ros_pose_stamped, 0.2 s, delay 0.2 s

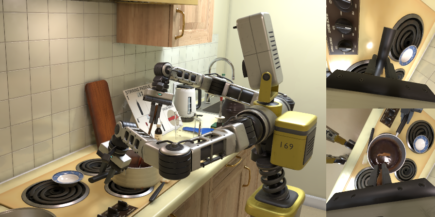R 449 128 244, -4 33 -94, 70 68 21, 9. L 464 402 94, 41 4 -91, 91 2 42, 23. Base. Camera -375 1341 673, 52 -81 -25, -83 -55 4
right_pose: {position: {x: 0.4488, y: 0.1279, z: 0.2436}, orientation: {x: -0.371, y: -0.913, z: -0.150, w: 0.081}}
right_gripper: {position: 0.0089}
left_pose: {position: {x: 0.4644, y: 0.4016, z: 0.0937}, orientation: {x: 0.680, y: 0.702, z: 0.164, w: 0.137}}
left_gripper: {position: 0.0229}
base: {forward: 0.0000, left: 0.0000, turn_left: 0.000}

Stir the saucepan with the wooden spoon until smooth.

right_pose: {position: {x: 0.4374, y: 0.1943, z: 0.2384}, orientation: {x: -0.357, y: -0.908, z: -0.193, w: 0.101}}
right_gripper: {position: 0.0000}
left_pose: {position: {x: 0.4657, y: 0.4022, z: 0.0923}, orientation: {x: 0.680, y: 0.702, z: 0.163, w: 0.138}}
left_gripper: {position: 0.0173}
